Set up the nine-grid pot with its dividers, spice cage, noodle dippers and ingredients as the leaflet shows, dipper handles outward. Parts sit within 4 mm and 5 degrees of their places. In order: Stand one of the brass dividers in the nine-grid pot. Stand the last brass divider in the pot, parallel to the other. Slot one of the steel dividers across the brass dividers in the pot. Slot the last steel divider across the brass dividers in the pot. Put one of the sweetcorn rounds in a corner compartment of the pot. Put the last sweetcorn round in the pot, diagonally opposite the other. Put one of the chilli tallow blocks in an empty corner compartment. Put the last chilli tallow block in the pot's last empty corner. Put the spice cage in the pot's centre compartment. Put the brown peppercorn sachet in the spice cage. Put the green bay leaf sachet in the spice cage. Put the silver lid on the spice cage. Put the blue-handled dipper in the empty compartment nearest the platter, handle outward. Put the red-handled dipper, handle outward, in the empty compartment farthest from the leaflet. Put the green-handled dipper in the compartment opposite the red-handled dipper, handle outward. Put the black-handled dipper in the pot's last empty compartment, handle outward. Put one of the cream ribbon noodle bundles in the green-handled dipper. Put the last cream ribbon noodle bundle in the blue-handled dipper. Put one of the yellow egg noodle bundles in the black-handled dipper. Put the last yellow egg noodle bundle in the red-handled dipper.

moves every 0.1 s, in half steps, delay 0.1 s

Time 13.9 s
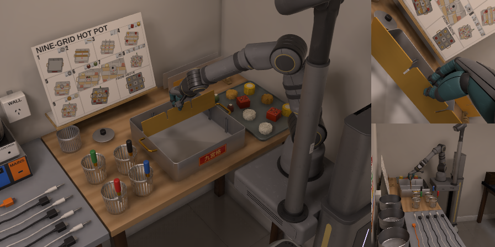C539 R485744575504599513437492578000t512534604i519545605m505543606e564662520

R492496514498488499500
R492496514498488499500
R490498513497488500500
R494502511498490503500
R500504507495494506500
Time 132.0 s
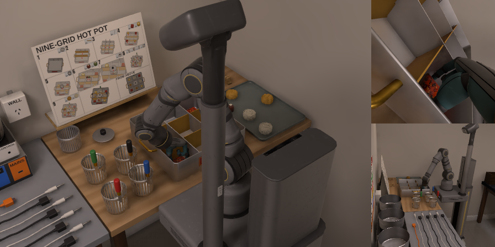C539 R485771533510598486581500558033t512508605i513571606m505537556e504664498

Rm500500505
hold
hold
R502478501
R502452501
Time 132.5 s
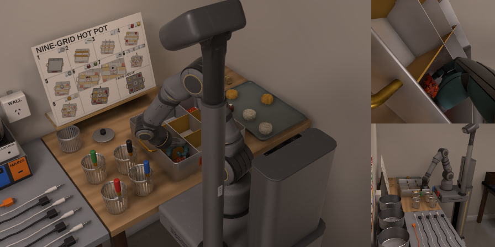C539 R485771533510598486581500558033t512508605i513571606m505536562e505664498

R500420503
R499402502
R500406500
R500424500500500500500
R502452501
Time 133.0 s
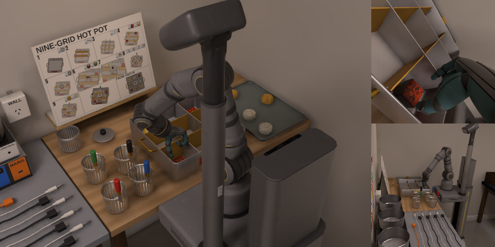C539 R485755533510599486581500559033t512508605i513571606m505536562e514660489

hold
hold
hold
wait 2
Rt501498500i500503500m500500504
Rt500492500i502509500m499504519
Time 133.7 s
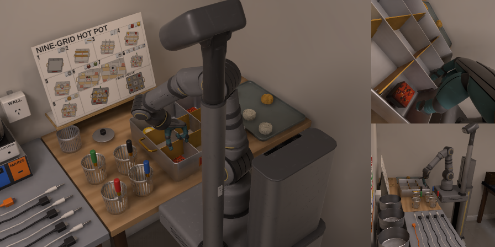C539 R485751533510599486581500558033t512508605i513571606m505536562e515660488

Rt500486500i505512500m499524537
Rt500484499i505515499m500544538
Rt501488498i503509498m501545524
Ri503505499m501534508
Rt500497499m501517500
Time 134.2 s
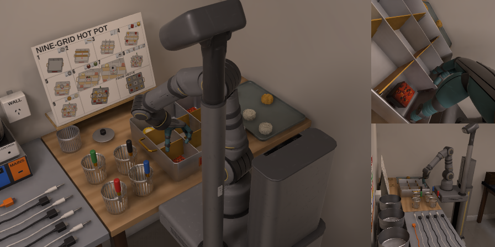C539 R485751533510599486581500558079t513491604i518587605m505578606e515660488

Ri502503499
hold
hold
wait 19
R496476502
R486452505500498500500t500508501i500497500m500497500
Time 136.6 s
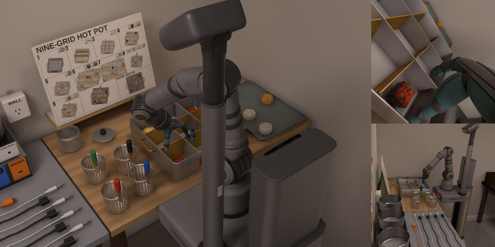C539 R485751533510599486581500558080t512489603i520588605m506589605e515660488

R463430510502488501500t500513501i500491500m500491500
R437426518502476501500t500516501i500489500m500487500
R409436524505458504500t500513500i500492499m500488500
R387450530505444504500t500513500i500491499m500488500
R373464532506436505500t500514500i500488500m500488500
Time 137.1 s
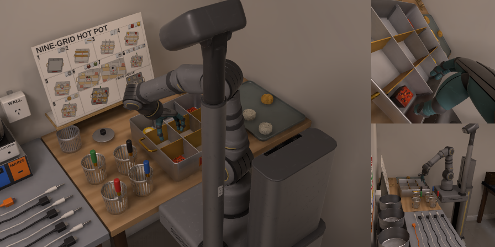C539 R475739536511599489572500569057t513506604i520576605m505576605e515660487

R366470535506434505500t500514500i500487500m500488500
R365474534508436506500t500512500i500488500m500488500
R362474534508436506500t500510500i500488500m500488500
R362474534508436506500t500502500i500490500m500489500
R362474534508436506500t500502500i500495500m500495500
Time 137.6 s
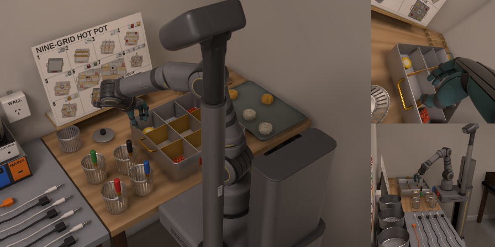C539 R448732543511599499535497594021t512524604i520558605m505558605e506662493

R364474535505436506500t500499500i500499500m500499500e456524539
R365476536504436508500t501505499i500498499m500499499
R364476538503436510500t500501500i500498500m500498500
R366474539502436511500t500502500m500498500
R364474538502436511500t501507498i499496499m500496499
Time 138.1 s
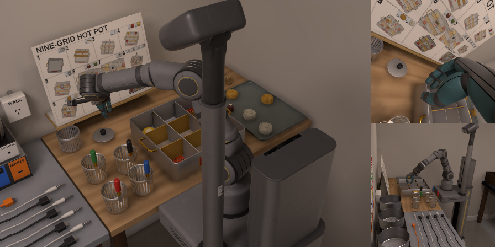C539 R421727550506600505492495600015t513526604i520553605m505553605e496668501

R367476538502434511500t500501500i500499500m500499500
R370488537503432510500i500501500
R378506536503432510500t499497501
R401546528503448510500
R428584523m500501500
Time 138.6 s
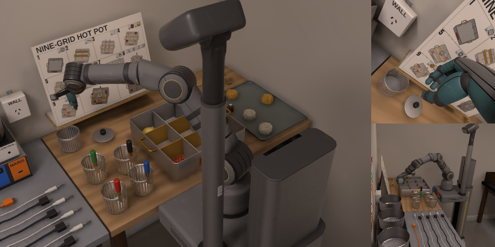C539 R395725556498600507450493586013t513527604i520553605m505552605e485679510

R459616514
R480626507
R496612502
R502588501
R503554500
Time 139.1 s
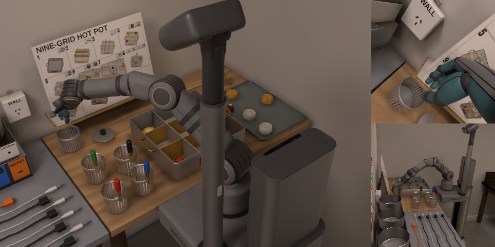C539 R387746559495600507443491582014t513526604i520553605m505553605e480686512

hold
R502508501
hold
hold
hold
hold
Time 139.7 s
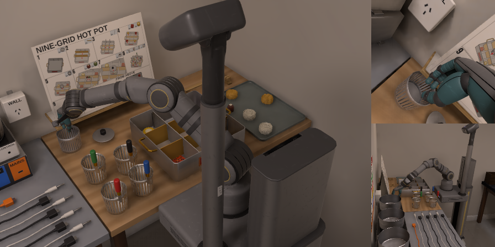C539 R387751559495600507443491582014t513526604i520553605m505553605e479687512

hold
hold
R503498502
hold
hold
R502498501
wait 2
R511514496
R518530493500498500500
R520548493
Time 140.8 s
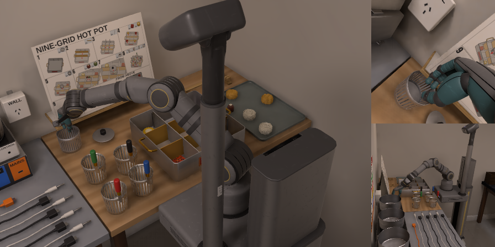C539 R388753558495600507443491581014t513526604i520553605m505553605e480686512

R512556497t500502500i500498500m500498500
R506554499t500505500i500496500m500496500e492514507
R503544500m500496500
R503528500t500504500i500496500m500495500
Rt500504500i500496500m500495500
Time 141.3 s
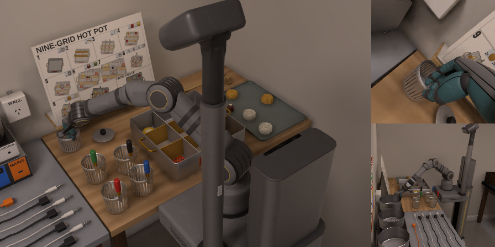C539 R390763558495600507442491581005t513531604i520549605m505549605e479687513

Rt500504500i500496500m500495500
Rt500504500i500495500m500495500
Rt500502500i500495500m500499500
Rt500504499i500499500m500498499
Rt501510496i499497498m499496497
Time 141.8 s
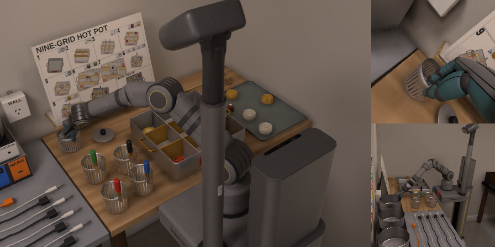C539 R390763557495600507442491581000t513533605i520545606m506545606e479688513

Rt502515494i498495497m499493496
R500484503i498494497
R500458503t502514494i498493497m499492496
R500422503
R502390501
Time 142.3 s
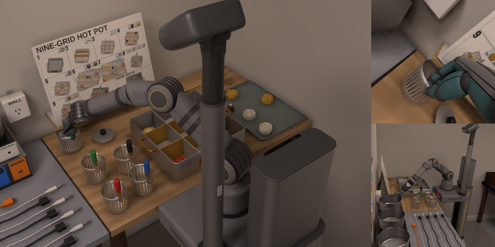C539 R390758558495600507442491581000t513535604i519545605m505544605e480686513

R503368500t501513495
R503354500
R502346501
R500344503i498488495
R499348502
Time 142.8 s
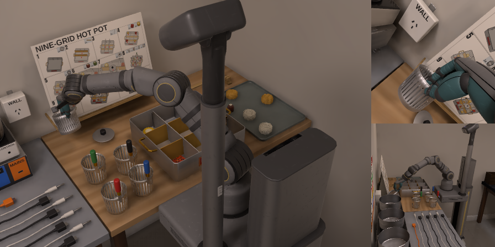C539 R390731558495600507442491581000t512535604i519545605m504544605e484680511

R502348501i499492497
R514354501500498500500
R536364502500496500500
R565396506500488500500
R599444512500480500500e604428498
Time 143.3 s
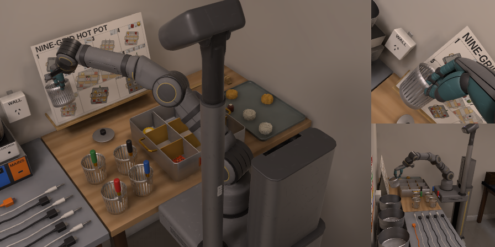C539 R393703558495600507440491580000t512535604i520545605m504544605e486678509

R623494512500474500500e637416488
R639528512500472500500
R641544508500472500500
R643550510498472499500
R643552512498472499500
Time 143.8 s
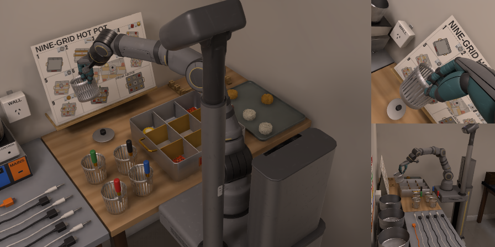C539 R419706560493600506426490567000t512535604i520545605m504544605e511663502

R643554512498472499500
R643554512498472499500
R642552514498474499500
R642550514500472500500
R641546516500472500500
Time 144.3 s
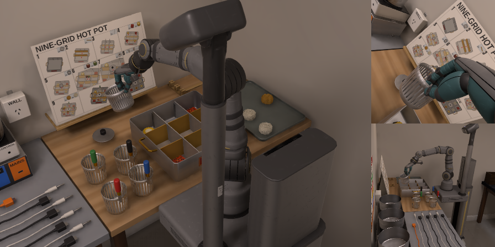C539 R447717562493600504415492552000t512535604i520545605m504544605e518659485

R642546514499470502500
R642546514499472502500
R640550513499470502500
R640550513500470500500
R640550513500470500500
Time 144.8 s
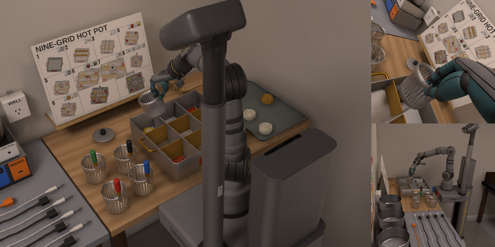C539 R475727564492600503406491534000t512535604i520545605m504544605e520659484

R640550513500472500500
R626544512498474499500
R603536510498478499500
R572526507498484499500
R542516504
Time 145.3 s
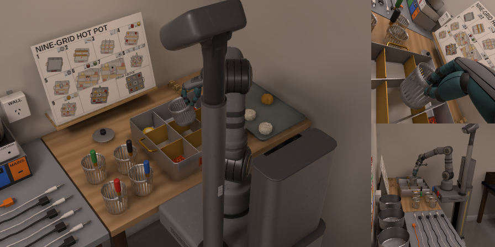C539 R499735566491600502402491518000t512535604i520545605m504544605e525660492

Rt503514495
hold
hold
hold
hold
hold
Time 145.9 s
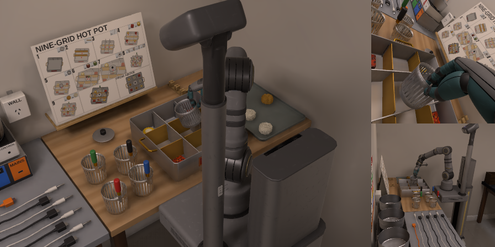C539 R501736566491600501402491516000t512535604i520545605m504544605e526660493

R499500502
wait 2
R493520500
R488542499
R488564499
R493574500
R497580500
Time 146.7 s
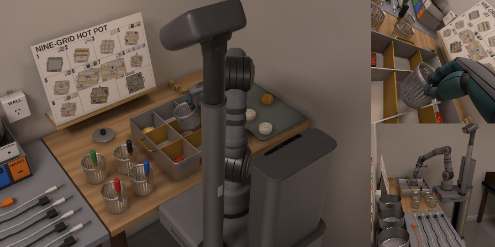C539 R500743566491600501402491517000t512535604i520545605m504544605e527661497

R500578500
R502568501
R502556501
R502544501
R502536501
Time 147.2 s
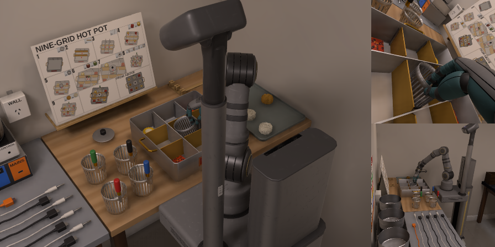C539 R500757566491600501402491516000t512535604i520545605m504544605e529663505

R504530501
R504524501
hold
R502508501
hold
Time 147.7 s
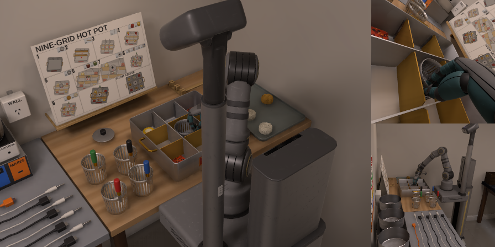C539 R500762566491600501402491516000t512534604i520544605m504544605e531664507

hold
Rt502511496i498494498m500494497
Rt501504499i499498499m500498499
Rt500499500i500501500m500501500
Rt500499500i501501500
Rt500498500i500502500m500502500
Rt500498500i500502500m500503500
Rt500496500i500505500m499505500
Rt500496500i500503500m500504500
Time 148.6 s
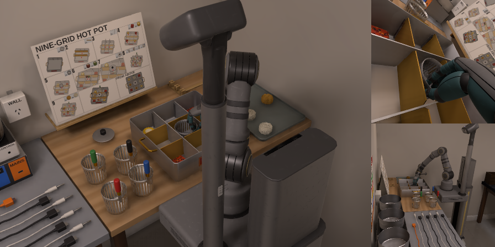C539 R500762566491600501402491516003t512531605i520547605m504547605e531664507

hold
Ri500501500m501501500
hold
Rt501500500
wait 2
R499478502
R499456502
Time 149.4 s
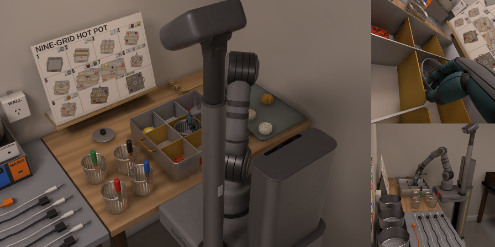C539 R500762566491600501402491516010t513528605i520550605m505550605e530664507

R499442502
R500444500
R500460500
hold
hold
